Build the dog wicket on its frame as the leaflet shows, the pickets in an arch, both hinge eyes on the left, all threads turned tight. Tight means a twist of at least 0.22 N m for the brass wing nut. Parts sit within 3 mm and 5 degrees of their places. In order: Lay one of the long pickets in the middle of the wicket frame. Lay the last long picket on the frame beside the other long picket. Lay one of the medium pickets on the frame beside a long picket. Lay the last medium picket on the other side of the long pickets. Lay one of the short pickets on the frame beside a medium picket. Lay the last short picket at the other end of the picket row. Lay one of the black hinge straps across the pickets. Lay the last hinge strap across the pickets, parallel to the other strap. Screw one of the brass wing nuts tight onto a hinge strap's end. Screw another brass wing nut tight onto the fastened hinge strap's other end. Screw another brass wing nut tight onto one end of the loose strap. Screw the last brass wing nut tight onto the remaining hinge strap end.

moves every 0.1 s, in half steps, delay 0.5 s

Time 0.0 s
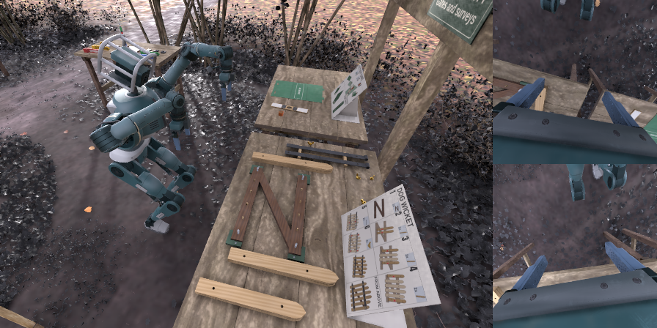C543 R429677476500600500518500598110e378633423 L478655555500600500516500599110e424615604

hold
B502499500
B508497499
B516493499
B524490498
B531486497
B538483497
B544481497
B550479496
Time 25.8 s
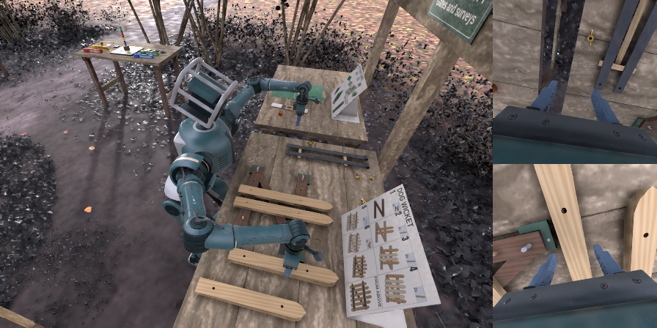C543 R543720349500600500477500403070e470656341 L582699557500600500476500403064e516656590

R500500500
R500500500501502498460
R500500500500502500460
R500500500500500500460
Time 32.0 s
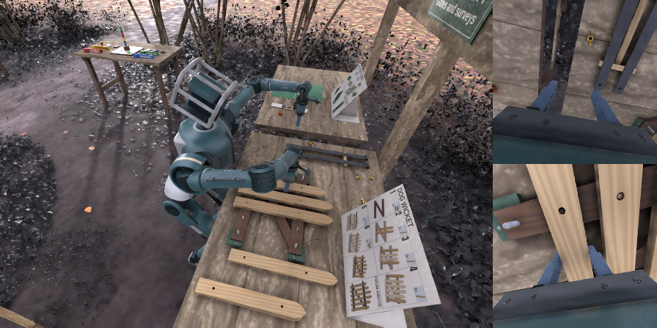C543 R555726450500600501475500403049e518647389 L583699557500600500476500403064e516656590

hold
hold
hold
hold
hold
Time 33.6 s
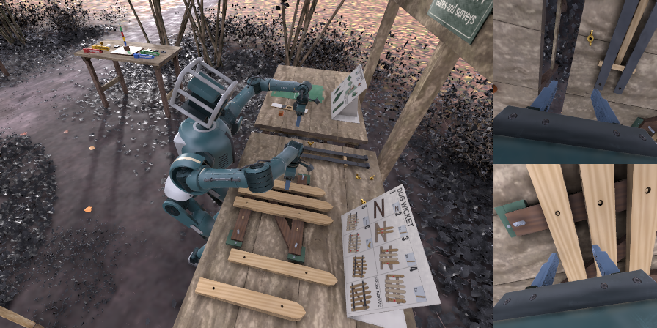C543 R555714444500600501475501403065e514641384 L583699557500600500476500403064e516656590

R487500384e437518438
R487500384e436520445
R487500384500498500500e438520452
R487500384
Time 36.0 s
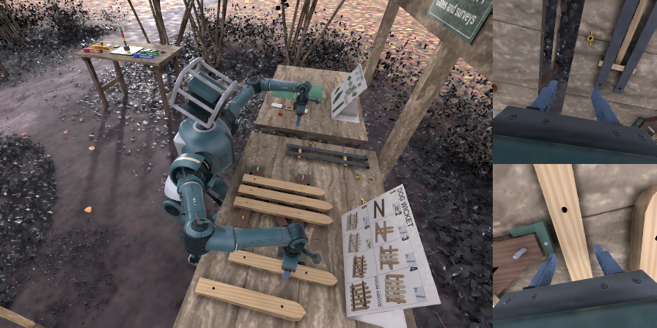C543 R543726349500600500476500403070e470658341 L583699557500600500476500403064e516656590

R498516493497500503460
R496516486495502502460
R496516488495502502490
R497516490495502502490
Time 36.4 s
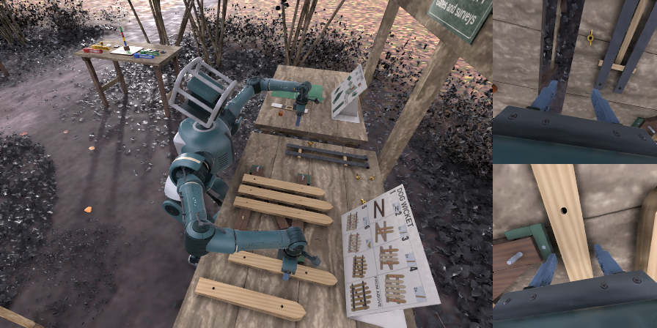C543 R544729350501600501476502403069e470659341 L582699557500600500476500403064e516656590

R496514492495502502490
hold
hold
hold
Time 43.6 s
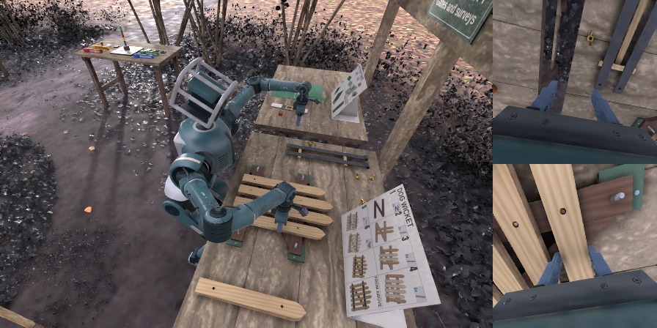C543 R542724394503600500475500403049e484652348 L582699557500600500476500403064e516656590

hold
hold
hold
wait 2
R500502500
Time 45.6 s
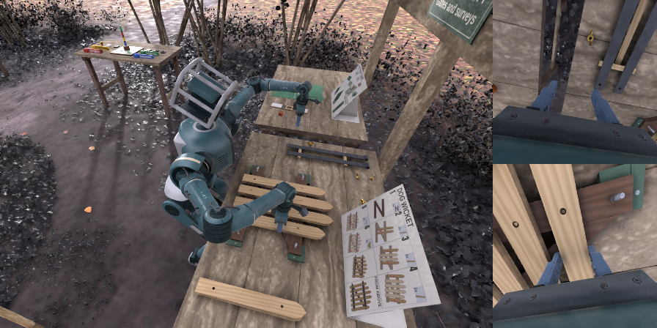C543 R542724394503600500475501403049e483652347 L582699557500600500476500403064e516656590

R500482500
R498462495
R492444474
R484440448499500502506
R474460421
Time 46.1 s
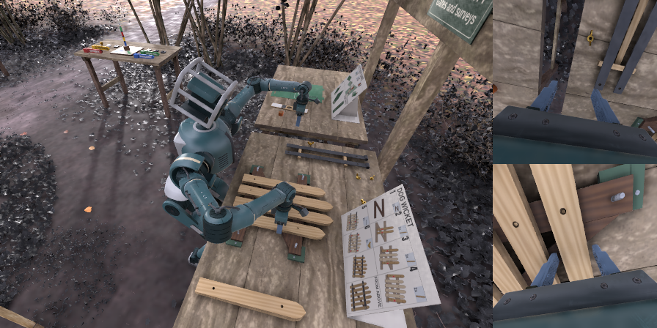C543 R542724394503600500475501403064e483652347 L583699557500600500476500403064e516656590

R468486402501500503500
R465500393e427526473
R465500391499500502500
R465500393499500502500
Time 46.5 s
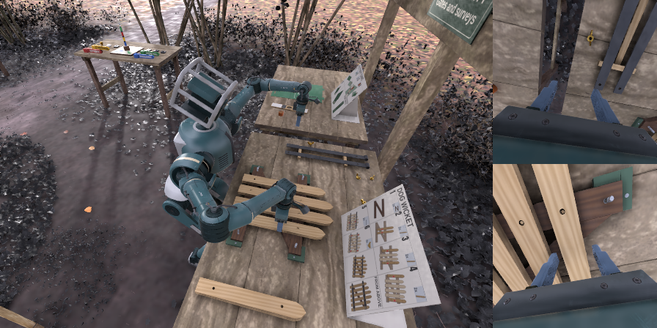C543 R541717392503600500475501403064e480651346 L583699557500600500476500403064e516656590

R463500392499500504500
R465500393499498504500
R464500395
R465500393499500502500
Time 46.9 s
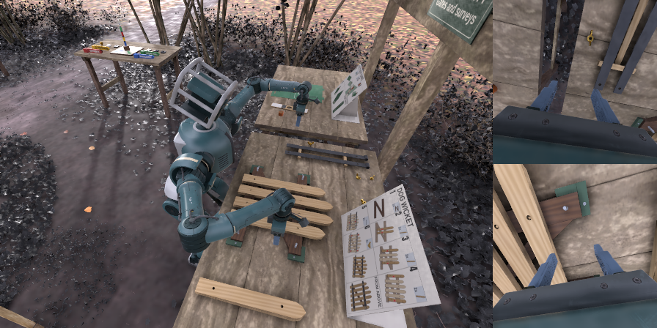C543 R535712372502600501475501403070e465654340 L583699557500600500476500403064e516656590

R464502395501500503500
R468506402
R472514414499498502500e485502501
R484528448e494500500
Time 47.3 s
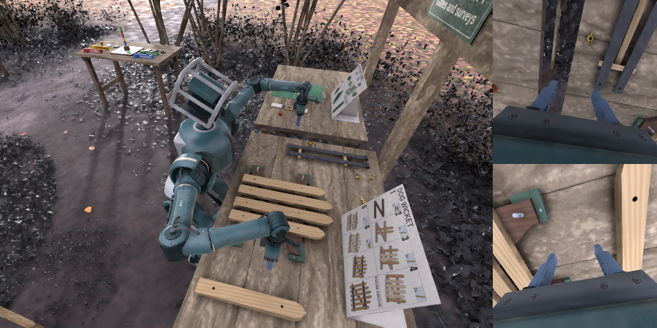C543 R527711349500600500476501403070e453661337 L583699557500600500476500403064e516656590

R494536481497500501500
R499526497
hold
R501500503
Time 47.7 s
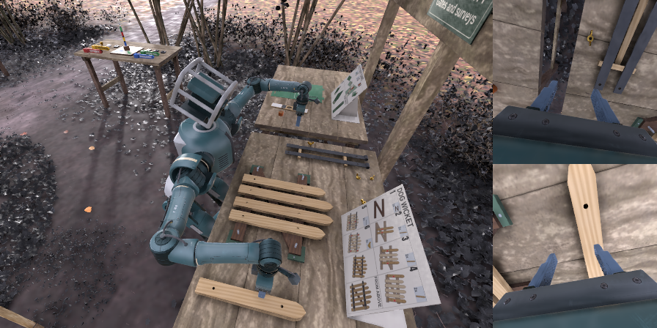C543 R519712326499600501476501403070e446666337 L583699557500600500476500403064e516656590

hold
hold
hold
R501520498501500498500
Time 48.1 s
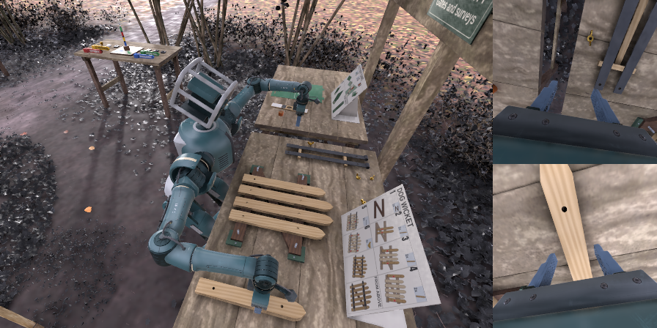C543 R517718319498600501476500403070e445666337 L583699557500600500476500403064e516656590

R503540499499500496500
R500544500
R500534500
R500518500
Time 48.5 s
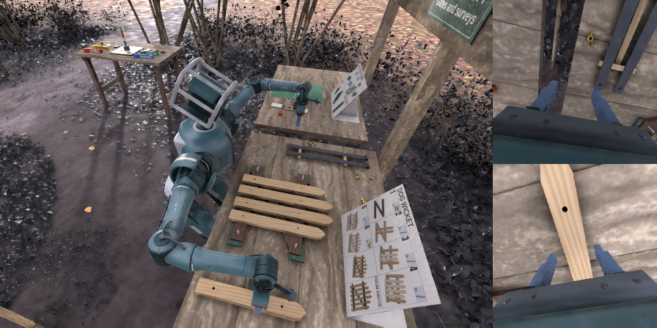C543 R517718320498600500476500403070e445666337 L583699557500600500476500403064e516656590

hold
hold
R500500500500500500460
R500500500500500500460
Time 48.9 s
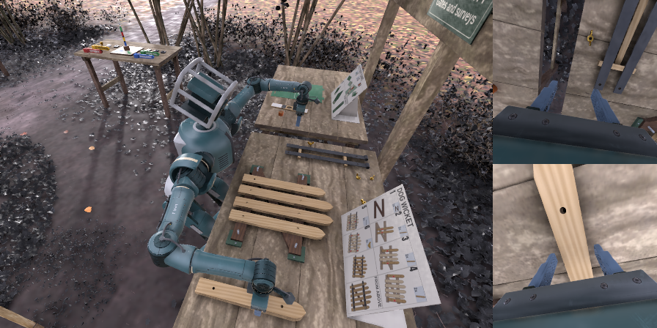C543 R517725320500600500476500403070e444668337 L583699557500600500476500403064e516656590

R500500500500500500460
R500500500500500500460
R500500500500500500460
R500500500500500500490
R500500500500500500490
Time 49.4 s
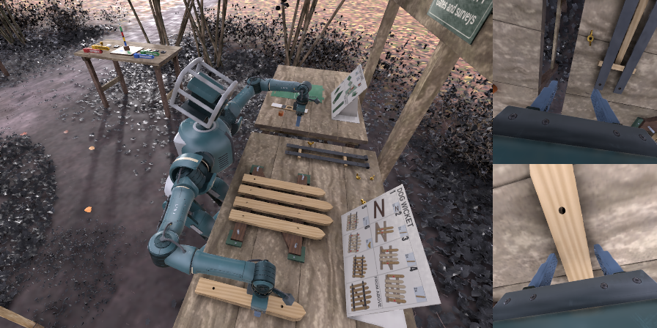C543 R517727320500600500476500403068e444668337 L583699557500600500476500403064e516656590

R500500500500500500490
hold
hold
hold
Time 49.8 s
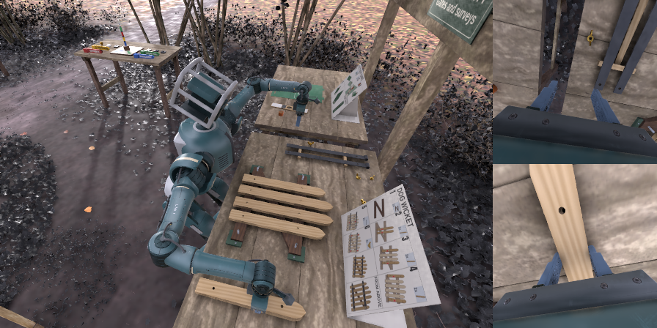C543 R517727320500600500476500403049e444668337 L583699557500600500476500403064e516656590

hold
R500474500
R502446505
R511428525
R519428551
R528452579
R535482603
R540498613501500503500e541474503
R540502613e551466507
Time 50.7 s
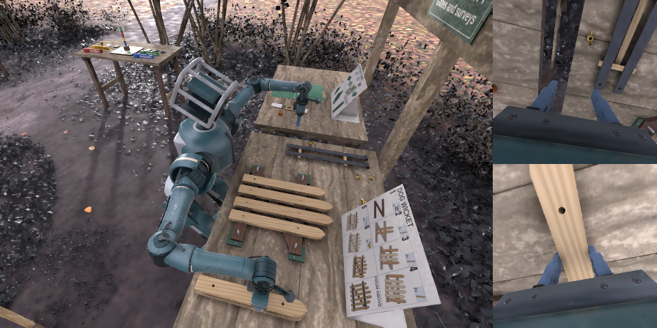C543 R517719320500600500476500403049e444668337 L582699557500600500476500403064e516656590

R540500613502502501500e554464510
R539500615
R538502612
R535508601
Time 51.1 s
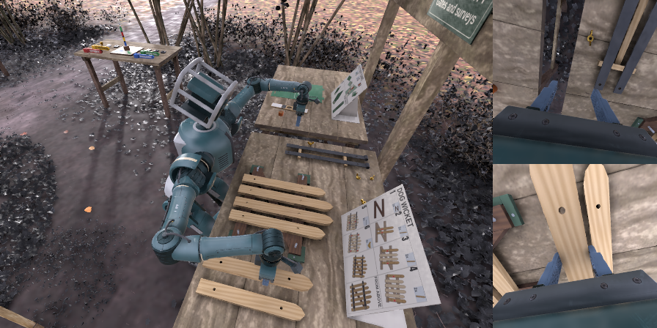C543 R524711339500600500476500403049e448664337 L583699557500600500476500403064e516656590

R524522567
R509536529
R502528507
hold
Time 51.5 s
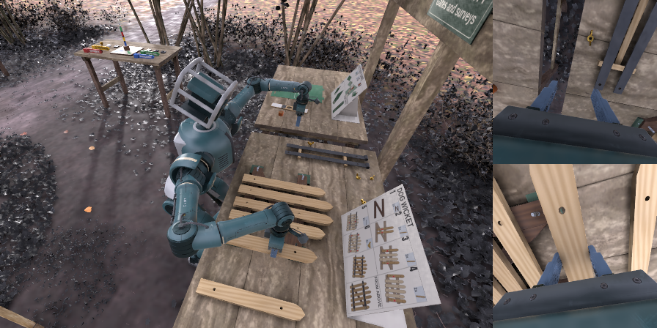C543 R532711363499600500475500403049e460657339 L583699557500600500476500403064e516656590

hold
R500500500499500502500
hold
hold
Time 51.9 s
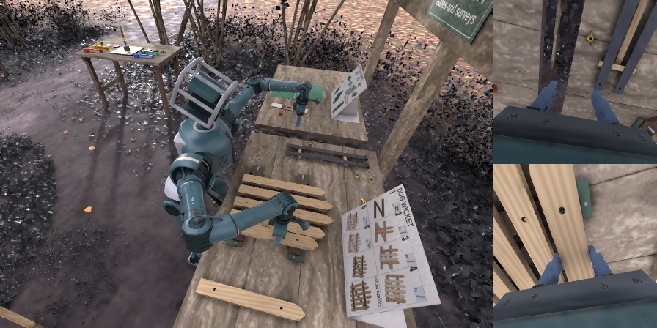C543 R536717375499600501475501403049e470655341 L583699557500600500476500403064e516656590

hold
R501500498501500498500
hold
R501504498
R500508500
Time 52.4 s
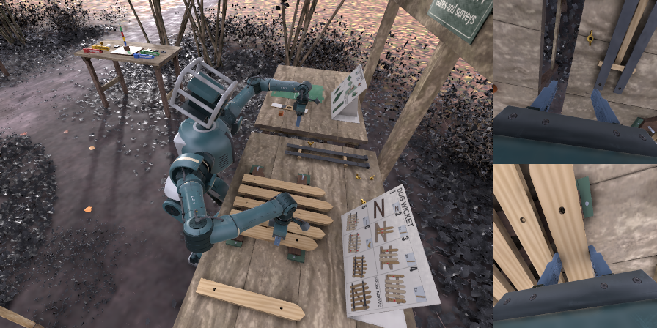C543 R536717375499600501475500403049e470655342 L583699557500600500476500403064e516656590

R500510500
R500508500
R500508500
R500510500
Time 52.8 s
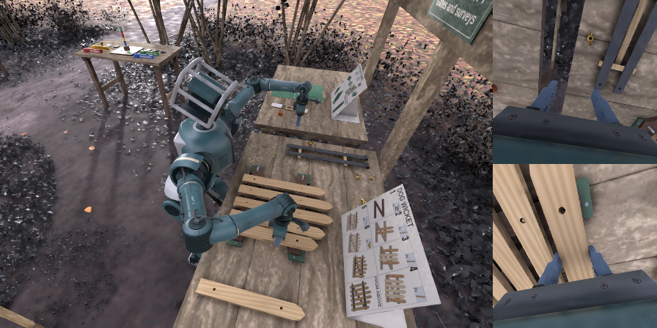C543 R537717375500600501475501403049e470655341 L583699557500600500476500403064e516656590

R500510500e500496500
R500508500
R500508500
R500510500
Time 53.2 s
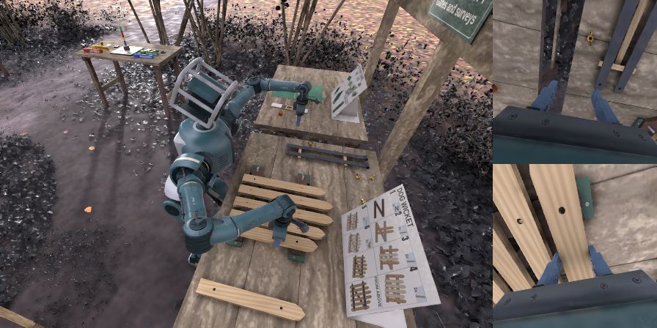C543 R537720375500600501475501403049e470656341 L583699557500600500476500403064e516656590

R500510500
R500510500
R500510500
R500508500
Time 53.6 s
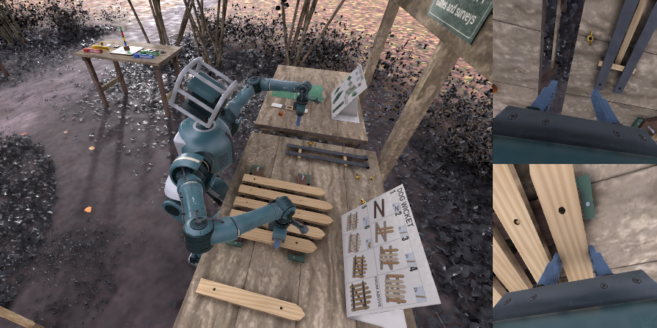C543 R537722375500600501475501403049e470656341 L583699557500600500476500403064e516656590

R500508500
R500508500
hold
R499504502500500500500
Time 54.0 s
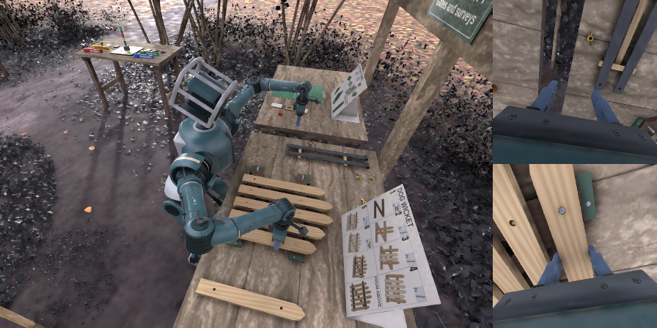C543 R537724375500600501475501403049e471657341 L583699557500600500476500403064e516656590

R500500500
hold
hold
hold
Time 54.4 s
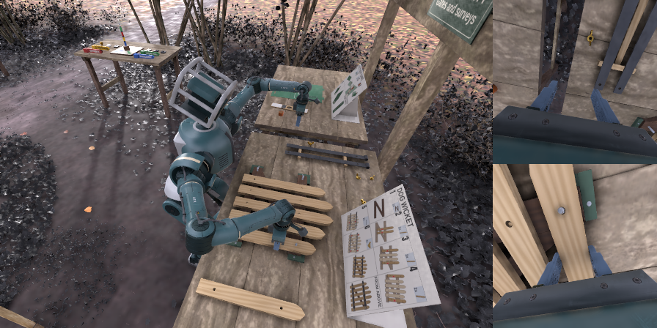C543 R537726375500600501475501403049e471657341 L582699557500600500476500403064e516656590

hold
hold
R500500500500500500515
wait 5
R500478500
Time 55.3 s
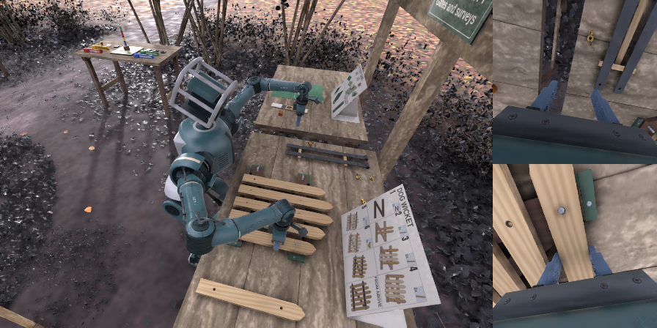C543 R537726375500600501475501403054e471657341 L583699557500600500476500403064e516656590

R499454497
R493434478
R483434456500500500506
R474456428
R466484406
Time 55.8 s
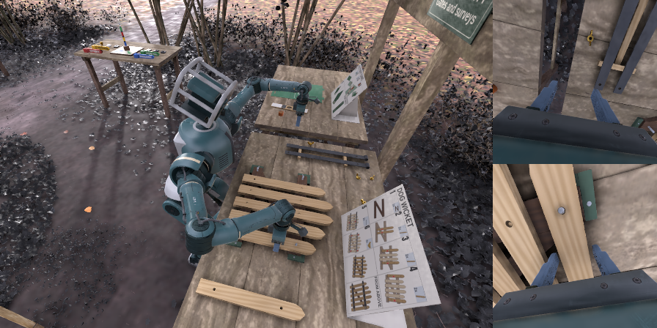C543 R537725375500600501475501403064e471657341 L583699557500600500476500403064e516656590

R464498395
R462500394
R461500396
R461502396499500502500e461514497
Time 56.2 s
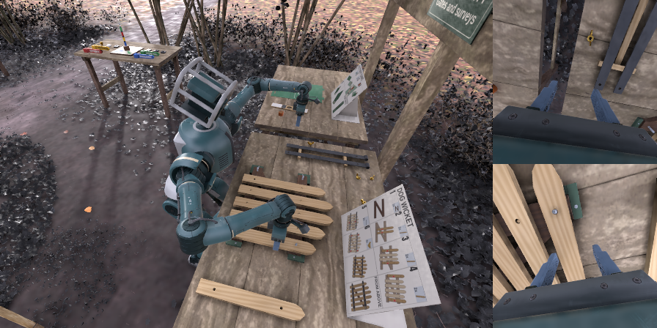C543 R534712368500600500475501403070e466655340 L583699557500600500476500403064e516656590

R461502396
R464504401
R471522423
R482542447
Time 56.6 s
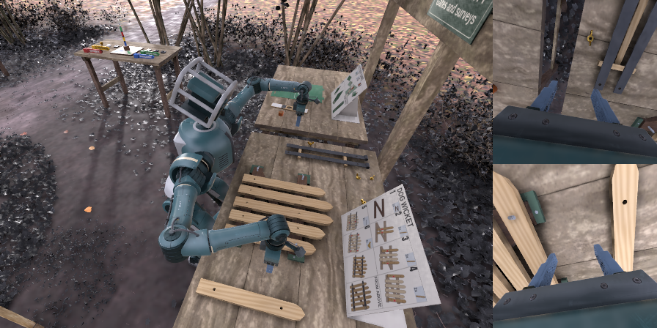C543 R526711346500600501475501403070e454661337 L583699557500600500476500403064e516656590

R492548474
R496544492
R500526500
hold
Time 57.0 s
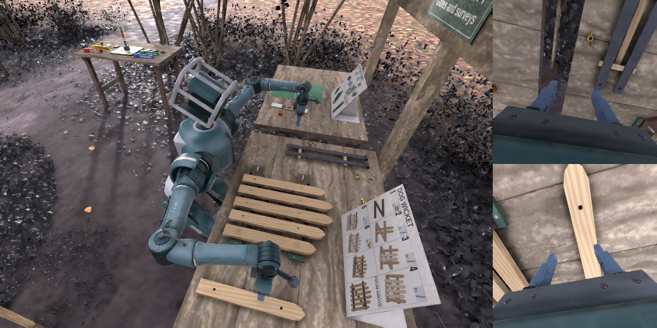C543 R518712324500600501475501403070e446665337 L582699557500600500476500403064e516656590

hold
R499500502
hold
R500504500
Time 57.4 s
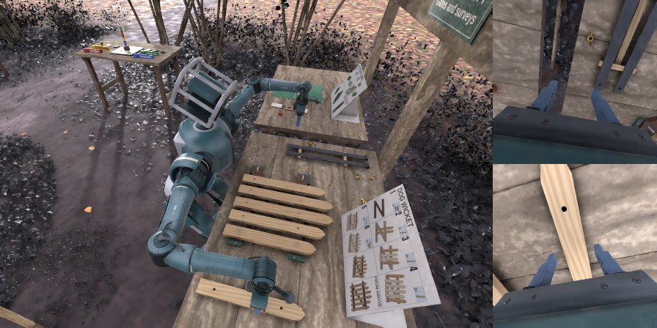C543 R516722320499600500475500403070e444668337 L583699557500600500476500403064e516656590

R502520501
R504536501
R504540501
R502532501
R500518500
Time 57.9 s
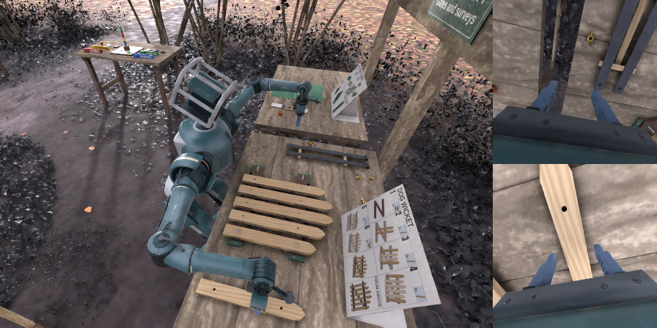C543 R517722320500600500475500403070e444668337 L583699557500600500476500403064e516656590

hold
hold
R500500500498502499460
R500500500498502499460
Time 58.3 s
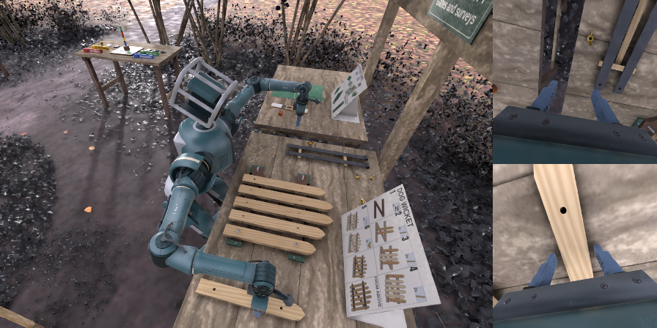C543 R517729320499600500475500403070e445669337 L583699557500600500476500403064e516656590

R500500500500500500460
R500500500500500500460
R500500500500500500460
R500500500500500500490
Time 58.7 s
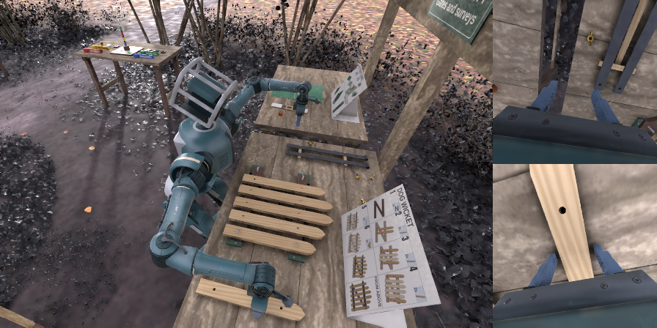C543 R517731320499600500475500403070e445669337 L583699557500600500476500403064e516656590

R500500500500500500490
R500500500500500500490
hold
hold
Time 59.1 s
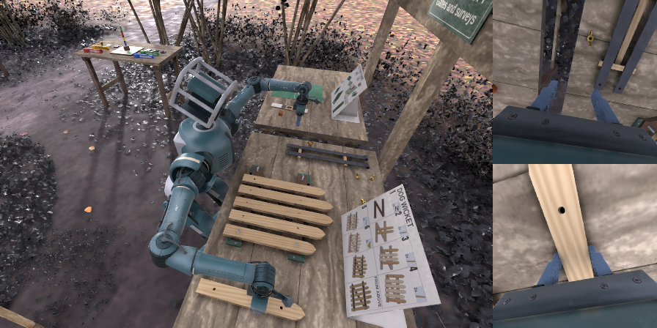C543 R517731320500600500475500403049e445669337 L583699557500600500476500403064e516656590

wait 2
R500474500
R501444503
R509416511
R519406524
R541434554e533466503
R561472582e551460505
R571492596
